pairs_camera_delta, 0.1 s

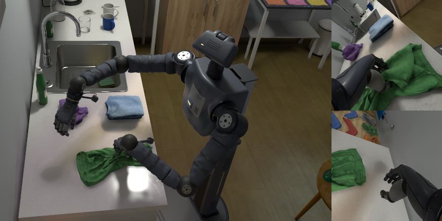R -444 92 1785, -11 74 66, -41 57 -71, 30, tips 15 24 124, 21 69 125, 4 70 125, -13 70 121, -27 72 110. L -192 210 1866, -11 74 67, 27 67 -70, 31, tips 15 -24 124, 20 -70 125, 4 -69 125, -13 -67 122, -28 -68 110. Base. Camera 1434, 11 -74 -66

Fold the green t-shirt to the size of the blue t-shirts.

R: position x=+0 y=+0 z=+0 thumb thumb_x=+0 thumb_y=+0 thumb_z=+0 index index_x=+0 index_y=+0 index_z=+0 middle middle_x=+0 middle_y=+0 middle_z=+0 ring ring_x=+0 ring_y=+0 ring_z=+0 little little_x=+0 little_y=+0 little_z=+0 | L: position x=+5 y=-2 z=+6 rotation rx=-0.1 ry=+0.6 rz=+0.1 grip=+1 thumb thumb_x=+0 thumb_y=+1 thumb_z=+0 index index_x=+1 index_y=+0 index_z=+0 middle middle_x=+0 middle_y=-2 middle_z=+0 ring ring_x=+0 ring_y=+1 ring_z=+0 little little_x=+0 little_y=+2 little_z=+0 | base forward=+0 left=+0 turn_left=+0.0
